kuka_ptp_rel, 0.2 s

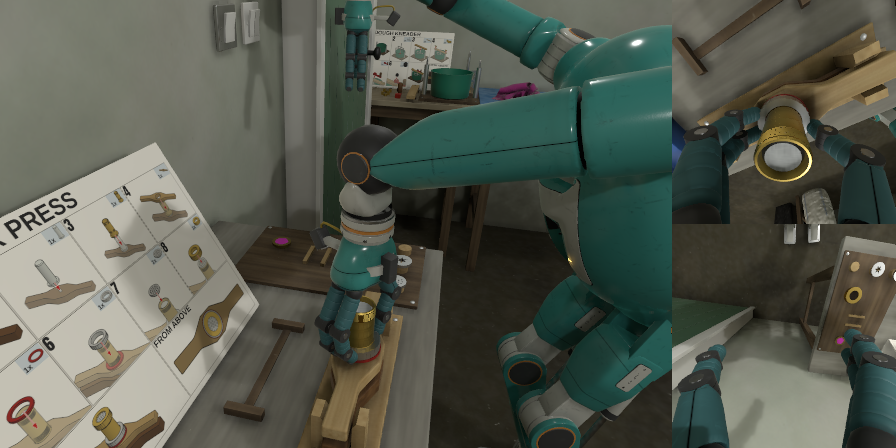R joints 123 62 -76 85 -70 102 143, 523 -174 296, 0 0 -100, 0 100 0, 126, tips 0 -75 146, 12 74 147, -12 74 147. L joints 105 86 -97 96 -79 72 -102, 500 388 74, 0 1 -100, -67 -75 -1, 47, tips 0 33 145, 12 -32 147, -12 -29 147. Torso joints 432. Camera 518 863 473, 3 -89 -45, -100 -5 2

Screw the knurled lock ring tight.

L: PTP_REL {A1 -0.15, A2 0.16, A3 0.19, A4 -0.10, A5 -0.07, A6 0.24, A7 -0.90}
L: GRIP(32.1)
